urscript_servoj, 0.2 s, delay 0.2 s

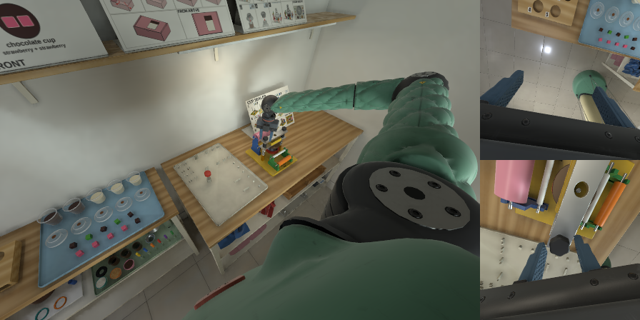R joints 82 82 -103 104 -97 69 -100, 627 -625 206, 0 0 -100, -84 -54 0, 44. L joints -7 109 13 104 109 -89 18, 625 634 594, 0 0 -100, 0 -100 0, 110. Torso joints 851. Base. Head -38 47. Camera 123 -49 830, 54 -42 -73, -61 -79 0
servoj([1.4311, 1.4356, -1.8059, 1.8159, -1.6888, 1.2113, -1.7413]) # right
rq_move(152) # right
servoj([-0.1296, 1.8980, 0.2184, 1.8216, 1.9041, -1.5620, 0.3064]) # left
rq_move(0) # left
set_torso([0.851])
set_base([0.000, 0.000, 0.0000])
set_head([-0.6561, 0.8185])

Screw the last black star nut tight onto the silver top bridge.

servoj([1.4605, 1.4351, -1.8374, 1.8158, -1.6873, 1.2062, -2.6379]) # right
set_base([0.000, 0.000, 0.0002])
set_head([-0.6543, 0.8182])
